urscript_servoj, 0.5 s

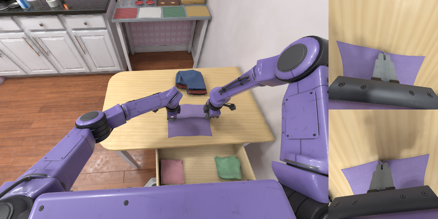R joints 116 16 7 96 -28 -27 -60, 487 -281 825, 0 0 -100, -100 3 0, 3. L joints 62 1 94 65 33 98 124, 491 -61 825, 0 0 -100, 100 -2 0, 3. Torso joints 821. Base. Head -3 58. Camera 120 -4 1522, 53 -3 -85, -5 -100 0
servoj([2.0189, 0.2738, 0.1245, 1.6711, -0.4965, -0.4729, -1.0422]) # right
rq_move(248) # right
servoj([1.0740, 0.0251, 1.6431, 1.1343, 0.5750, 1.7018, 2.1592]) # left
rq_move(248) # left
set_torso([0.821])
set_base([0.000, 0.000, 0.0000])
set_head([-0.0540, 1.0116])

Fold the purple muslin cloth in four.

servoj([2.2200, 0.3065, 0.1357, 1.7542, -0.4370, -0.6103, -1.0263]) # right
rq_move(250) # right
servoj([1.2042, 0.0759, 1.6681, 1.2465, 0.6171, 1.8330, 2.1349]) # left
rq_move(247) # left
